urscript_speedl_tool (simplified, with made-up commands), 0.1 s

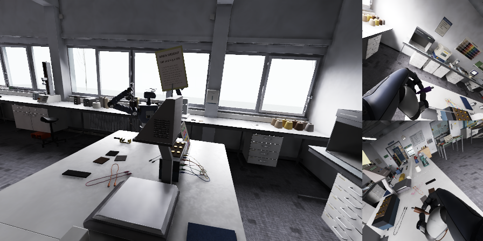R -573 249 1835, 74 51 -45, -57 10 -82, 1, tips 17 34 106, 18 56 108, 6 45 63, -10 43 56, -22 42 51. L 18 88 2198, 3 38 -92, -99 -10 -8, 1, tips 17 -35 106, 18 -57 108, 6 -45 62, -10 -43 56, -22 -42 51. Base. Camera 761, 2 25 97, 100 -7 0

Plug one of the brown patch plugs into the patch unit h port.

right: speedl(in_tool([0.102, -0.014, -0.056, 0.04, 0.31, -0.01]), a=5)
right: rq_move(255)
right: set_thumb([0.000, 0.000, 0.000])
right: set_index([0.000, 0.000, 0.000])
right: set_middle([0.000, 0.000, 0.000])
right: set_ring([0.000, 0.000, 0.000])
right: set_little([0.000, 0.000, 0.000])
left: speedl(in_tool([0.000, 0.000, 0.000, 0.00, 0.00, 0.00]), a=5)
left: rq_move(255)
left: set_thumb([0.000, 0.000, 0.000])
left: set_index([0.000, 0.000, 0.000])
left: set_middle([0.000, 0.000, 0.000])
left: set_ring([0.000, 0.000, 0.000])
left: set_little([0.000, 0.000, 0.000])
set_base([0.000, 0.000, 0.00])
